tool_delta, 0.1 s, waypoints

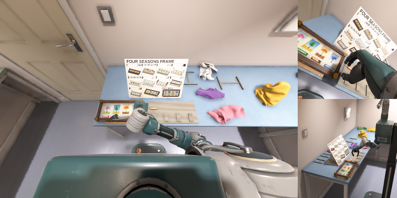R -60 571 212, -1 100 1, 0 -1 100, 31, tips 15 24 125, 23 70 125, 6 70 125, -10 40 66, -22 39 60. Base. Head 0 62. Camera 1495, 0 88 47, 100 0 0

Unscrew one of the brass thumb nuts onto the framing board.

R500495515499500501501t500500500i500500500m500500500r500500499l500500499 B501499500 E498499
